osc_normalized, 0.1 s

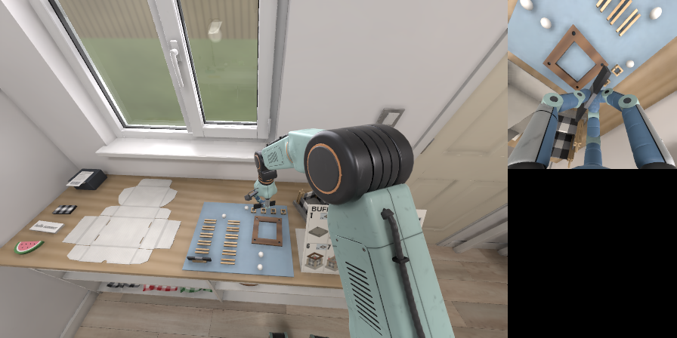R 496 196 168, 0 0 -100, 97 24 0, 0, tips 0 -11 145, 6 5 143, -3 4 145. Base. Camera 54 215 790, 73 5 -69, 6 -100 0

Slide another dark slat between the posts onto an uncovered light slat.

[0.069, -0.123, 0.018, 0.011, 0.002, 0.031, 0.33, 0.000, 0.000, 0.000, 0.000, 0.000, 0.000, 0.000, 0.000, 0.000, 0.000, 0.000, 0.000]
